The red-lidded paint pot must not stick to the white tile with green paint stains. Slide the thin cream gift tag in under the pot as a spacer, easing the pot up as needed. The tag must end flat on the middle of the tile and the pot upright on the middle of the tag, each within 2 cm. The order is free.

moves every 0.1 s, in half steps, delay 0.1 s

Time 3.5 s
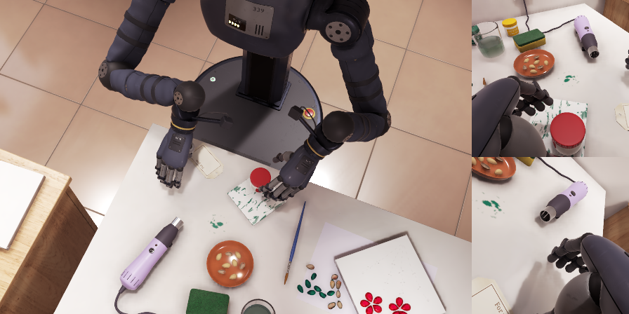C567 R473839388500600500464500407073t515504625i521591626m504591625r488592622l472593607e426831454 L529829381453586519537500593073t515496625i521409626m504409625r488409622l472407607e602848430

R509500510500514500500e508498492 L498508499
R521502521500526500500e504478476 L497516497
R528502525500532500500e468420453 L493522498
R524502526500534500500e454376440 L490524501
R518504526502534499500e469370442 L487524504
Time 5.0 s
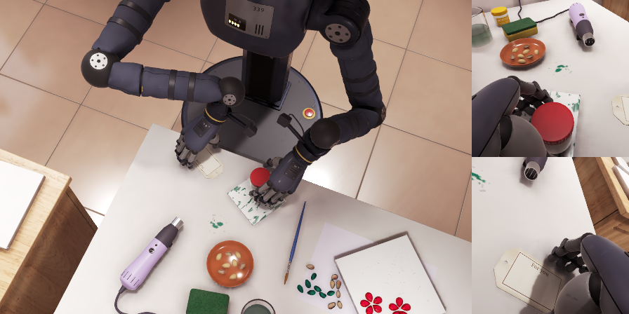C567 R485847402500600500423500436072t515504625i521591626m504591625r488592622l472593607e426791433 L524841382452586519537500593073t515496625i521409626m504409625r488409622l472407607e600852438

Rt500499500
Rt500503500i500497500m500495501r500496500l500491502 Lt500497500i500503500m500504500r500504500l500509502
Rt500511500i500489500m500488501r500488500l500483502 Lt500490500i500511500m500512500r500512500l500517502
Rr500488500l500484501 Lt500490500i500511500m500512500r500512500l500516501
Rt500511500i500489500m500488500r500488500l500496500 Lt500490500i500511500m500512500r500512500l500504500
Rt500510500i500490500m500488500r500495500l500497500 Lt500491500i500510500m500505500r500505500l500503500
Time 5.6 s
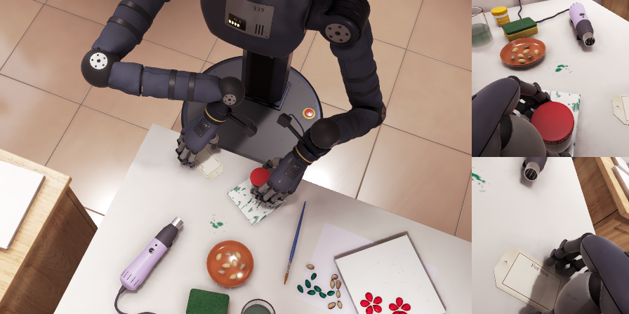C567 R485847402500600500423499436059t515509625i521582626m504584626r488582622l472577609e426791433 L524841382452586519537500593055t515489625i521418626m504419625r488419622l472423609e600852438

R500508500t500510500i500495500m500495500r500495500 Lt500492500i500505500m500499500r500505500
Rt500509500i500494500m500495500r500496500 Lt500501500i500501500m500501500r500505500l500505500
Rt500502499m500498499 Lt500497499i500503499m500503499
Rt501506499i500494499m500496499r500494500l500495500 Lt500492498i500506499m500505499
Rt501511498i500492498m500495499 Lt501490498
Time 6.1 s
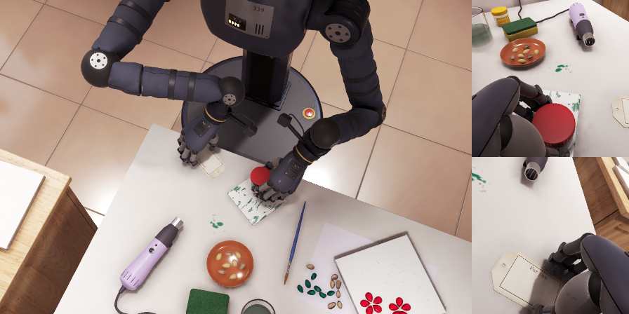C567 R485847402500600500423500436044t515516625i521575626m504575626r488573622l472574609e426791433 L524841382452586519537500593045t515484625i521424626m504424625r488428622l472427609e600852438

R501508502502500499500 Lt501488498i500507499m500505499r500501500
Ri500494499 Lr500503500l500502500
R501504502 L500498500
R502488499e499478496 L503484497
R505470496500496500500 L509470489
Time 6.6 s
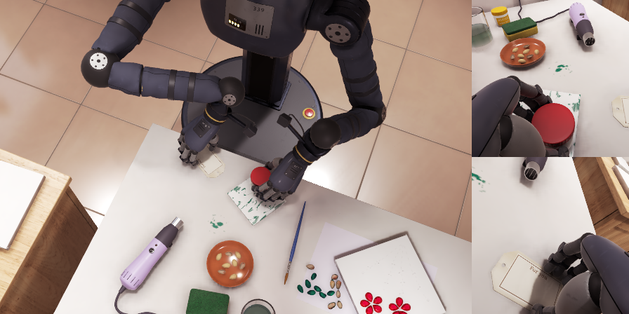C567 R485847402500600500423500436043t515516624i521573625m504575625r488568622l472570609e426791433 L524841382453586519537500593043t515483624i521425625m504425625r488431622l472429609e600852438

R514464484500484500500 L524472475
R522472475500470500500 L537484462
R528488465500464500500 L541494461
R529498463500462500500 L538498464
R531504462500462500500 L531500470
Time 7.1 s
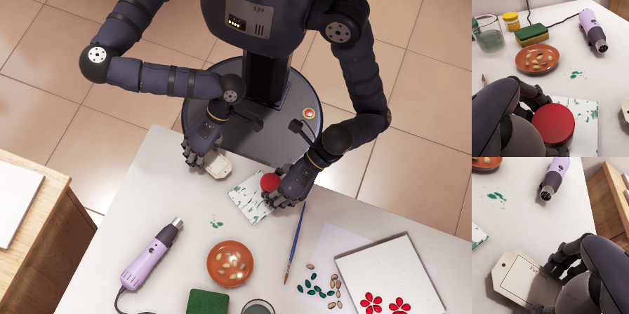C567 R489841397500600500436500423043t515516624i521573625m504575626r488568622l472570609e427784431 L531836375453586519537500593043t515483624i521425625m504425625r488432622l472430609e603849432

R531504462499464498500e501486498 L525500476
R529504463499464498500 L513500488e502500499
R529502463498464501500
R531502464498464499500
R531504464499464498500
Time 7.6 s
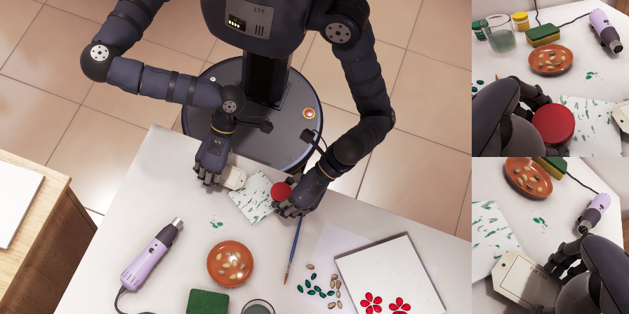C567 R497841386500600500466500406043t515516624i521573625m504575626r488568622l472570609e429781430 L536836370452586519537500593043t515483624i521425625m504425625r488432622l472430609e605848431

R531504462499464498500
R531504464500464500500
R533506468500464500500
R537506471498464499500
R542508478499468498500
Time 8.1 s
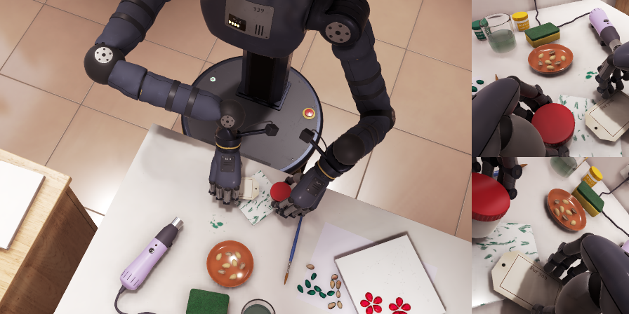C567 R506843377499600501499501400043t515516624i521573625m504575626r488568622l472570609e431782429 L536836370453586519537500593043t515483624i521425625m504425625r488432622l472430609e605848431

R541510484499476498500
R536508488499488498500
R529506492
R515502496
R504500499498500501500e504496499
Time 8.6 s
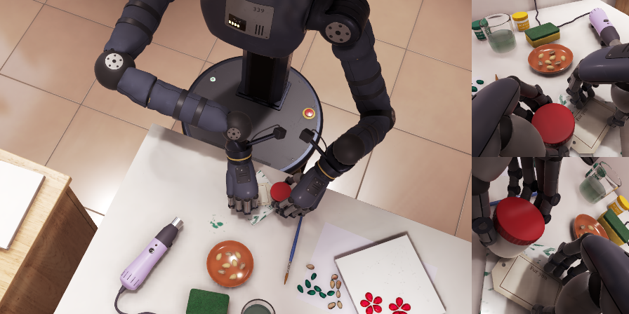C567 R516845372500600501517501401043t515516624i521573625m504575626r488568622l472570609e437784427 L536836370453586519537500593043t515483624i521425625m504425625r488432622l472430609e605848431

Re500494500
R501500502
hold
R500498500t501506500i500499500m500499500r500505500l500505501
R500494500t500497500i500508500m500507500r500513500l501511501
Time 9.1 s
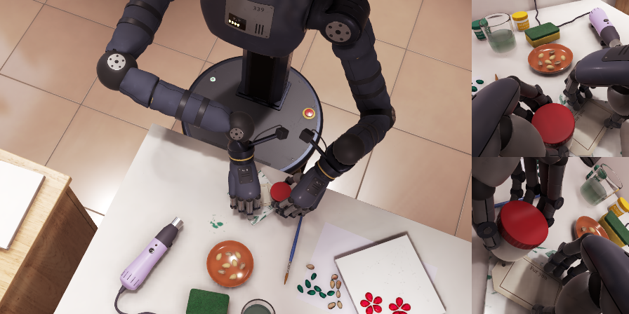C567 R517845372500600500517500401043t515516624i521573625m504575626r488568622l472570609e438784427 L536836370453586519537500593043t515483624i521425625m504425625r488432622l472430609e605847432

R498488501t500490500i500514500m500512500r500517500l500518500
R494484500t500489500i500513500r500514500l501512499
R479470498
R463456496l500503499 L498500501
R449444502488500495500 L484500502
